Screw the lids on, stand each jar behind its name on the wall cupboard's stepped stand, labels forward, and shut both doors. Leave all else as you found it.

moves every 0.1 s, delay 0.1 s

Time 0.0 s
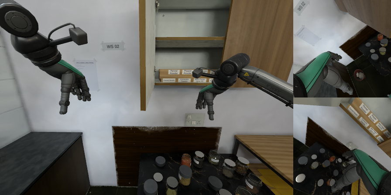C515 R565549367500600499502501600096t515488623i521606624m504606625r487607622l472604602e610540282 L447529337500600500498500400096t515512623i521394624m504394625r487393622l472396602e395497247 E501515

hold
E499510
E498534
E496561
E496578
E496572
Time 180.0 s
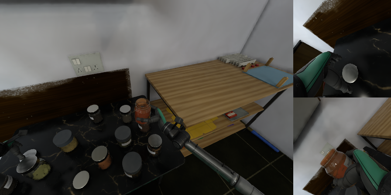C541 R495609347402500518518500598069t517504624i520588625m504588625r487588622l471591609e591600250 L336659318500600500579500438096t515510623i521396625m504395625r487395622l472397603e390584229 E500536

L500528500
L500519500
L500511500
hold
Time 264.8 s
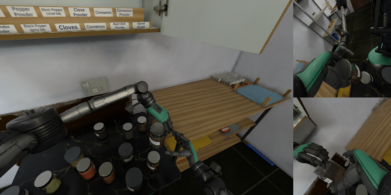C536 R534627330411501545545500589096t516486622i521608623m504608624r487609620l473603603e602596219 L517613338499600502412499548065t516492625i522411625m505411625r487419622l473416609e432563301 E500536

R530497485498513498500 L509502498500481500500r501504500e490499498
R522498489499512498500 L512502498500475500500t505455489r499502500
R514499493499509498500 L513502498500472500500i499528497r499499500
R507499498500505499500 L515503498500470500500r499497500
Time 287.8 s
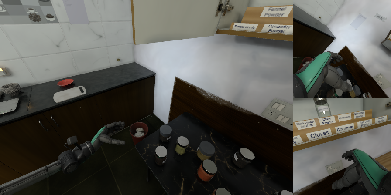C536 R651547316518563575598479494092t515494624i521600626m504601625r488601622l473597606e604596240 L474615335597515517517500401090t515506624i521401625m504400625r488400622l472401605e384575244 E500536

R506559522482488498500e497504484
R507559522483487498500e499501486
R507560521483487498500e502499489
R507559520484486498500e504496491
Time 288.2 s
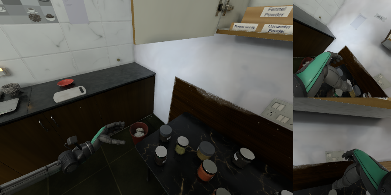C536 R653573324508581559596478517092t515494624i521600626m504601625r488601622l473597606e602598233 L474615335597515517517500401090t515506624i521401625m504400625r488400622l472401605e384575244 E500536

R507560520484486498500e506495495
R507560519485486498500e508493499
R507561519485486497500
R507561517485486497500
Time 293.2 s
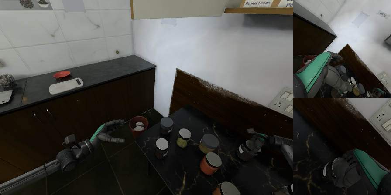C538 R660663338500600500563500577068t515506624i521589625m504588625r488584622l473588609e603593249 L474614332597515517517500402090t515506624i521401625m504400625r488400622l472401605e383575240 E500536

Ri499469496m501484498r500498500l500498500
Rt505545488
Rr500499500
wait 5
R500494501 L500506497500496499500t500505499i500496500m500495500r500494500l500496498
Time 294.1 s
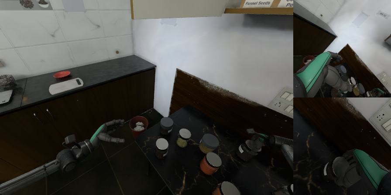C538 R660663338500600500563500577066t514509625i521590625m504589625r488583622l473585609e603593249 L474614332597515517517500402090t515506624i521401625m504400625r488400622l472401605e383575240 E500536

R499487501 L499513493501492498500t500508498i500491498m500492499r500491499l500493496
R496475501500499500500 L496521487501488497500t500507498i500493498
R491465500500497500500 L493523485502486496500
R481456501500495500500 L492523485501486496500
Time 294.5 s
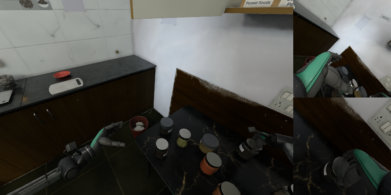C538 R660660338500600500563500577066t515509625i521590625m504589625r488583622l473585609e604593247 L474617330596513524524500403096t515512623i521394624m504394625r488393621l472395602e387582232 E500536

R470454502500493500500 L494518488501489496500
R458457504500490500500 L497510493501493498500
R449462505500487500500 L498504497
R442467505499485501500
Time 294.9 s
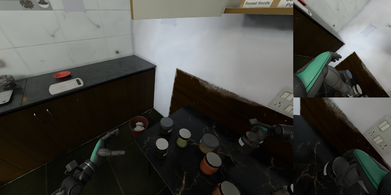C538 R648641340500600500555500583066t515509625i521590625m504589625r488583622l473585609e606593240 L471626325591507542542500409096t515514622i521392623m504392625r488391621l472394601e394589221 E500536

R438472504499485501500 L500500500
R435477503500485501500
R434481502500484501500
R433485502499483501500
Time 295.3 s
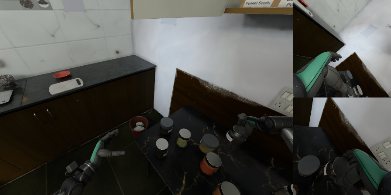C538 R624629341500600500537500593066t515509625i521590625m504589625r488583622l473585609e605594236 L471626325590507542542500409096t515514622i521392623m504392625r488391621l472394601e395589221 E500536

R433488501499483500500t506545488
R433491501500484500500
R433492500500484501500
R432493499500484501500
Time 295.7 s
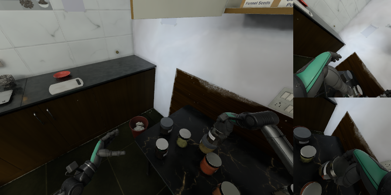C538 R597624342501600500514500599066t516509625i521590625m504589625r488583622l473585609e603596236 L471626325590507542542500409096t515514622i521392623m504392625r488391621l472394601e395589221 E500536

R432494498500483501500
R433495497500483501500
R433494496500483501500
R433494495500483500500
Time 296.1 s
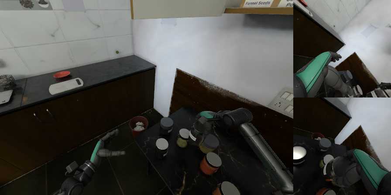C538 R569622341500600500491500600066t517509625i521590625m504589625r488583622l473585609e599599241 L471626325590507542542500409096t515514622i521392623m504392625r488391621l472394601e395589221 E500536

R433494495500483500500
R434495495500483501500t503545488
R433495495500483501500
R433495494500484501500
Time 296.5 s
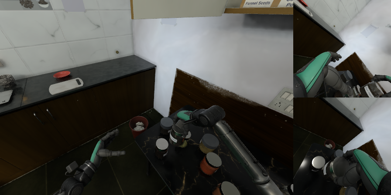C538 R541620339500600500467501594066t516509625i521590625m504589625r488583622l473585609e592601250 L471626325590507542542500409096t515514622i521392623m504392625r488391621l472394601e395589221 E500536

R434494493500484501500
R434493493500483501500
R435493493500484500500
R441494493500485500500
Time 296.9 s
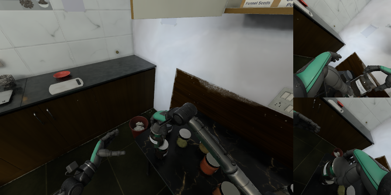C538 R513618336500600499445501584066t516509625i521590625m504589625r488583622l473585609e580603260 L471626325590507542542500409096t515514622i521392623m504392625r488391621l472394601e395589221 E500536

R450495494500487501500
R464496495500491501500e484495514
R477496497500495501500t502545488e495493513
R489497499e501494509
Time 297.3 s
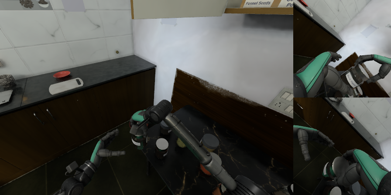C538 R492616334501600499431501572066t516509625i521590625m504589625r488583622l473585609e569601268 L471626325590507542542500409096t515514622i521392623m504392625r488391621l472394601e395589220 E500536

R497499500500499501500
hold
R501499499
hold
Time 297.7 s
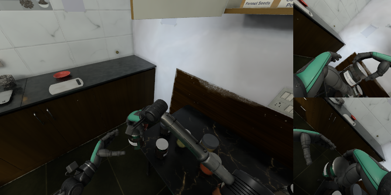C538 R489616334500600499429500571066t515509625i521590625m504589625r488583622l473585609e569600271 L471626325590507542542500409096t515514622i521392623m504392625r488391621l472394601e395589221 E500536

hold
hold
R500494500e500496501 L500495500e499496500
R500486500e500487500 L500487500e501489499
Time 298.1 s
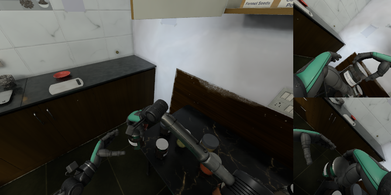C538 R489616334500600499429500571066t515509625i521590625m504589625r488583622l473585609e569600270 L471626325590507542542500409096t515514622i521392623m504392625r488391621l472394601e395590221 E500536

R500477500e500478500 L500478500e502482497
R500473500e500474500 L500473499e503479496
R501473499e500474500 L500474499e503479495
R500476499e500475499 L500477499e503480497
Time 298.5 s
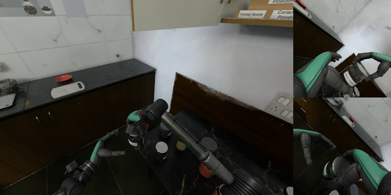C537 R489615336500600499429500571066t515509625i521590625m504589625r488583622l473585609e569601273 L471624327590507542542500409096t515514622i521392623m504392625r488391621l472394601e395591221 E500536

R500482500e501477497 L500483500e503480500
R500492500e501484497 L500492500e502486502
Le502495502
hold
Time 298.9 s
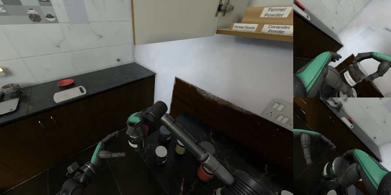C536 R489617337500600499429500571066t515509625i521590625m504589625r488583622l473585609e569600273 L471627329590507542542500409096t515514622i521392623m504392625r488391621l472394601e396592222 E500536

hold
hold
Rt505544489i499470497
hold
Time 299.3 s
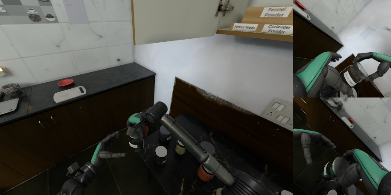C536 R489617337500600499429500571066t515509625i521590625m504589625r488583622l473585609e570600273 L471627329590507542542500409096t515514622i521392623m504392625r488391621l472394601e397592222 E500536

hold
L504500501
L508501504
L516501507500500499500
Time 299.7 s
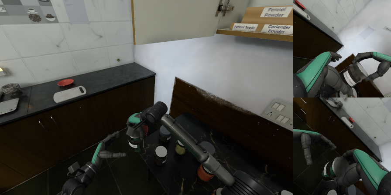C536 R489617337500600499429500571066t515509625i521590625m504589625r488583622l473585609e570600273 L472627329590507542542500409096t515514622i521392623m504392625r488391621l472394601e397592222 E500536

L522502510
L526501511
L526501511
L524500510
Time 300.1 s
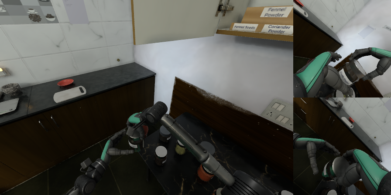C536 R489617337500600499429500571066t515509625i521590625m504589625r488583622l473585609e570600273 L481628333591506542542500409096t515514622i521392623m504392625r488391621l472394601e404598224 E500536

L521500510
L516500508
L511499505
L505499502
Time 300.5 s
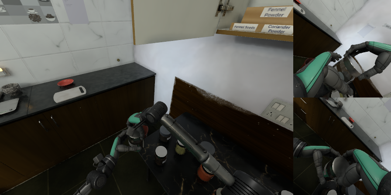C536 R489617337500600499429500571066t515509625i521590625m504589625r488583622l473585609e569600273 L489628337591507542542500409096t515514622i521392623m504392624r488391621l472394601e413604226 E500536

hold
hold
Lt500498501i500502501m500502501r500502501l500503502
Lt500493502i500508502m500507501r500507501l500507504
Lt500488502i500512502m500512500r500512501l500510505
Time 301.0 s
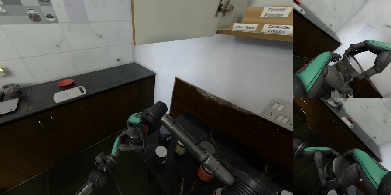C536 R489617337500600499429500571066t515509625i521590625m504589625r488583622l473585609e570600273 L490628337590507542542500409096t515513623i521393624m504393625r488393621l472396602e415605226 E500536

Lm500512500r500512500l500508504
Lt500491500i500510500m500512500r500511500l500503501
Lt500490500i500512500m500512500r500511500l500502501
Lt500497500i500501500m499500500r500505500l501505502
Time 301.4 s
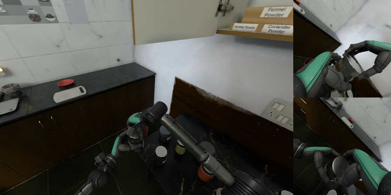C536 R489617337500600499429500571066t516509625i521590625m504589625r488583622l473585609e570600273 L490628337590507542542500409077t515501624i521408625m504409625r488408622l472405607e414605226 E500536

Lt500481501i500505501m500502500r500501500
Lt501462498i499514501m500506500r500503500
Lt503451493i499523500m500512499r500506500
Rt503545488i498469496
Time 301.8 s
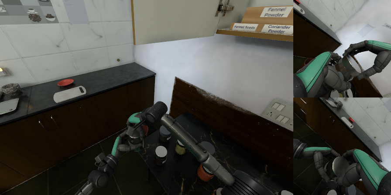C536 R489617337500600499429500571066t516509625i521590625m504589625r488583622l473585609e569600273 L490628337591507542542500409074t515498625i521409626m504409625r488408622l473409609e415605226 E500536

Lt503452491i499525498m500515498l500502501
hold
hold
Lr501507500
B500500498
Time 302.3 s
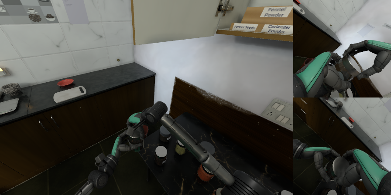C536 R489617337500600499429500571066t515509625i521590625m504589625r488583622l473585609e569600273 L490628337591507542542500409073t515498625i520409626m504409625r487409622l473411609e414605226 E500536

B500499493
B500498487
B500498480
B500497474
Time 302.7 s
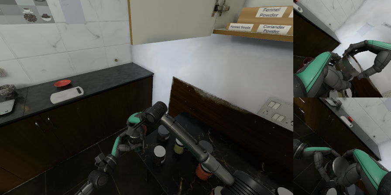C536 R489617337500600499429500571066t515509625i521590625m504589625r488583622l473585609e569599274 L490628337591507542542500409073t515498625i520409626m504409625r488409621l473411609e415605226 E500536

B500497468
B500496463
B500495457
B500494452
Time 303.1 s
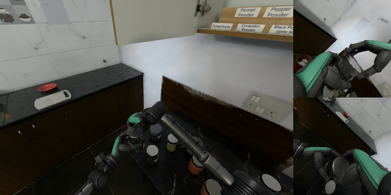C536 R489617337500600499429500571066t515509625i521590625m504589625r488583622l473585609e569599274 L490628337591507542542500409073t515498625i520409626m504409625r488409621l473411609e414605225 E500536

B500494446
Lt501452491i500524499l499500500 B500494442
B499493437
B499492433
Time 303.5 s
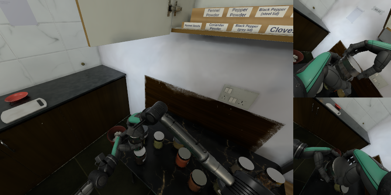C536 R489617337500600499429500571066t515509625i521590625m504589625r488583622l473585609e568599275 L490628337591507542542500409073t515498625i521410626m504409625r488409621l473411609e414605224 E500536

B499492428
Rt505544488 B500492425
B500491421
B500491419
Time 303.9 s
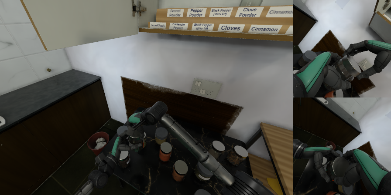C536 R489617337500600499429500571066t515509625i521590625m504589625r488583622l473585609e568600275 L490628337591507542542500409073t515498625i521410626m504409625r488409621l472411609e414605224 E500536

B499491416
B499490414
B499490412
B500490412
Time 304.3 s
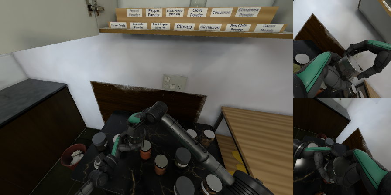C536 R489617337500600499429500571066t515509624i521590625m504589625r488583622l473585609e568600275 L490628337591507542542500409073t515498625i521410626m504409625r488409621l472411609e414605223 E500536

Rt504543489 L500500500 B500490411
B500490410
B499490410
B499490410
